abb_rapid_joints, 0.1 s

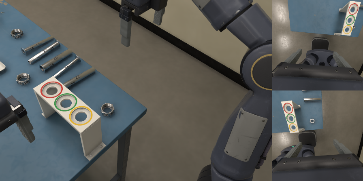R joints -9 13 -2 54 -21 114 -2, 419 -313 384, 0 0 -100, 0 -100 0, 110. L joints -39 15 2 62 -17 115 35, 362 96 399, 0 0 -100, 0 -100 0, 110. Torso joints 464. Base. Camera 135 79 749, 36 -51 -78, -75 -66 8
T_ROB_R: MoveAbsJ [-9.1,12.8,-2.2,53.7,-21.4,114.4,-1.8], vmax, fine, tool0;
T_ROB_R: g_MoveTo 110.0;
T_ROB_L: MoveAbsJ [-38.7,15.3,2.2,62.2,-17.3,114.9,35.2], vmax, fine, tool0;
T_ROB_L: g_MoveTo 110.0;
Set_torso [464.3];
Set_base [0.0,0.0,0.0];

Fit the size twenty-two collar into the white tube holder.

T_ROB_R: MoveAbsJ [-9.0,13.2,-2.2,53.5,-21.3,114.3,-1.8], vmax, fine, tool0;
T_ROB_L: MoveAbsJ [-38.5,15.7,2.1,61.9,-17.3,114.8,35.0], vmax, fine, tool0;
